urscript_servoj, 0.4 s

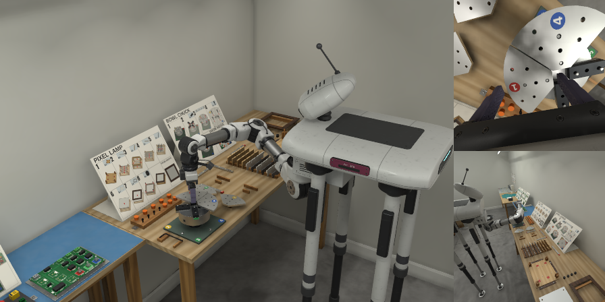R joints 31 106 -79 108 -71 95 -146, 652 196 983, -1 0 -100, -71 71 1, 96. Torso joints 581. Base. Camera -488 1559 2063, 51 -73 -45, -82 -57 -2
servoj([0.5443, 1.8468, -1.3871, 1.8819, -1.2399, 1.6548, -2.5467])
rq_move(32)
set_torso([0.581])
set_base([0.000, 0.000, 0.0000])

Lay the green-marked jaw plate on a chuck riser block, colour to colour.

servoj([0.5827, 1.9223, -1.3138, 1.8054, -1.1538, 1.7232, -2.5421])
set_base([0.000, 0.000, 0.0001])
